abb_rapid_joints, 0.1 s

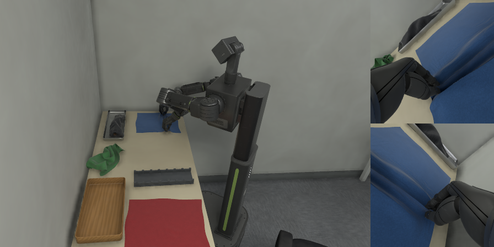R joints 52 47 -72 76 77 -36 -13, 586 -236 12, 0 2 -100, 81 59 2, 0, tips 12 32 104, 19 42 105, 4 41 105, -11 39 102, -23 40 92. L joints 83 -12 -128 82 59 -80 146, 458 -70 13, 4 -4 -100, -81 -59 -1, 0, tips 12 -32 105, 18 -42 105, 3 -41 105, -10 -38 102, -23 -40 92. Torso joints 737. Base. Camera -340 1353 1069, 36 -77 -52, -88 -46 7
T_ROB_R: MoveAbsJ [52.1,46.5,-72.4,75.8,76.6,-36.2,-12.7], vmax, fine, tool0;
T_ROB_R: g_MoveTo 0.0;
T_ROB_R: Set_thumb [11.8,31.7,103.5];
T_ROB_R: Set_index [19.5,41.7,105.4];
T_ROB_R: Set_middle [4.0,41.4,104.7];
T_ROB_R: Set_ring [-10.9,38.7,101.8];
T_ROB_R: Set_little [-23.1,40.3,92.0];
T_ROB_L: MoveAbsJ [83.2,-11.9,-127.8,81.5,58.8,-80.3,145.8], vmax, fine, tool0;
T_ROB_L: g_MoveTo 0.0;
T_ROB_L: Set_thumb [12.3,-31.8,104.9];
T_ROB_L: Set_index [18.2,-41.9,105.5];
T_ROB_L: Set_middle [3.3,-41.0,104.8];
T_ROB_L: Set_ring [-10.2,-38.3,102.3];
T_ROB_L: Set_little [-23.5,-39.6,91.6];
Set_torso [736.7];
Set_base [0.0,0.0,0.0];

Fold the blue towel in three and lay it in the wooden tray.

T_ROB_R: MoveAbsJ [52.0,46.3,-72.4,75.3,76.8,-36.1,-13.2], vmax, fine, tool0;
T_ROB_R: Set_thumb [15.7,55.9,92.3];
T_ROB_R: Set_index [15.8,26.8,98.4];
T_ROB_R: Set_middle [3.9,34.0,101.6];
T_ROB_R: Set_ring [-10.8,38.9,102.2];
T_ROB_R: Set_little [-23.2,40.5,91.9];
T_ROB_L: MoveAbsJ [82.9,-12.0,-128.1,81.3,58.7,-80.2,145.7], vmax, fine, tool0;
T_ROB_L: Set_thumb [15.8,-60.3,91.5];
T_ROB_L: Set_index [15.8,-25.3,97.6];
T_ROB_L: Set_middle [3.9,-34.8,101.5];
T_ROB_L: Set_ring [-10.2,-38.5,102.3];
T_ROB_L: Set_little [-23.4,-39.6,91.6];
